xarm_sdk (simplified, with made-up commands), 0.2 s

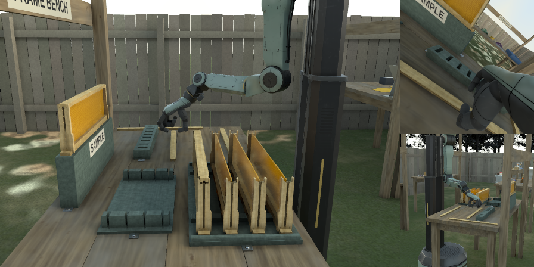R 476 -116 47, 3 0 -100, 99 16 3, 23, tips 23 27 128, 22 85 130, 8 52 89, -13 48 80. Base. Camera 211 1367 440, 9 -96 -26, -100 -10 0
arm.set_servo_cartesian([476.3, -115.9, 47.2, 178.1, 0.1, 99.1])
arm.set_gripper_position(167)
arm.move_thumb(22.6, 27.1, 128.2)
arm.move_index(22.4, 85.1, 130.2)
arm.move_middle(7.9, 52.4, 89.3)
arm.move_ring(-13.4, 48.4, 79.7)
base.move(0.0, 0.0, 0.0)

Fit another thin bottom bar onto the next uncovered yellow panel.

arm.set_servo_cartesian([476.2, -115.9, 42.1, 178.0, 0.1, 99.1])
arm.set_gripper_position(166)
arm.move_thumb(22.7, 27.3, 128.2)
arm.move_index(23.2, 85.1, 130.1)
arm.move_middle(7.9, 52.6, 88.9)
arm.move_ring(-13.4, 48.4, 79.8)
